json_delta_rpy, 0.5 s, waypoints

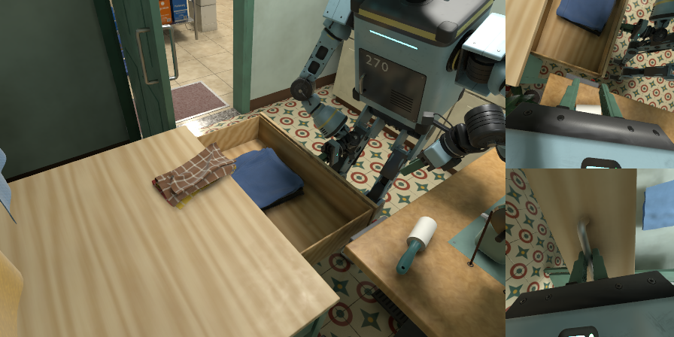R 283 -97 62, 98 -8 -20, 20 -2 98, 12. L 425 299 411, 2 -47 -88, -100 -3 -1, 37. Base. Camera 1168 518 974, -49 -55 -68, -77 63 4

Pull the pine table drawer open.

{"right": {"position": {"x": -25.5, "y": 2.5, "z": 0.1}, "rotation": {"roll": 0.0, "pitch": 0.7, "yaw": 0.3}, "grip": 0.00}, "left": {"position": {"x": 0.1, "y": 0.4, "z": -0.4}}, "base": {"forward": 0.4, "left": 0.1, "turn_left": 0.0}}
